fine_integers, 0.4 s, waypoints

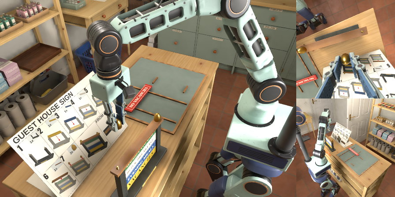R 413 376 304, -1 0 -100, 13 99 -1, 24. Base. Camera 91 802 860, 34 -67 -66, -90 -44 -1
41276,37586,30368,-2020,-31248,82,2409,0,0,0

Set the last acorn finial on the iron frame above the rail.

39590,44739,25555,1362,-31316,-61,1433,-3,31,1
